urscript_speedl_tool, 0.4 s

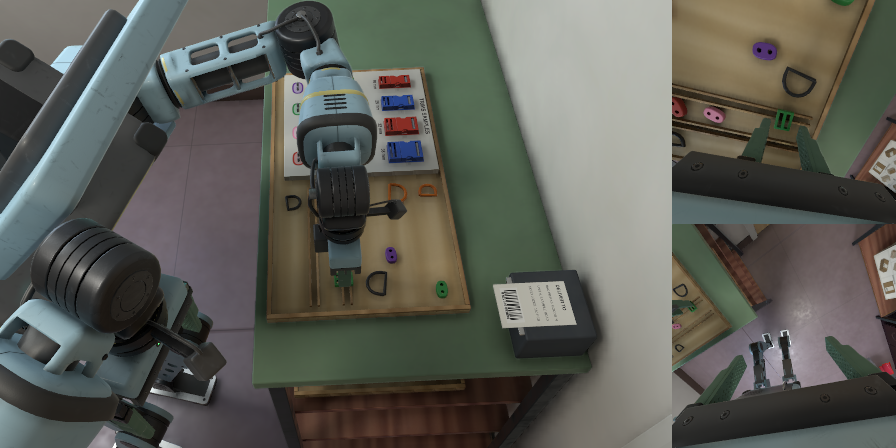R -191 596 225, 0 100 0, -27 0 -96, 110. L -4 847 499, 0 100 0, 6 0 -100, 37. Base. Camera 907, -2 82 57, 100 2 0

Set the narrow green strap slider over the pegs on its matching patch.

speedl(in_tool([0.000, 0.000, 0.000, 0.00, 0.00, 0.00]), a=5) # right
rq_move(0) # right
speedl(in_tool([-0.001, 0.000, 0.046, 0.00, 0.00, 0.00]), a=5) # left
rq_move(168) # left
set_base([0.000, 0.000, 0.000])
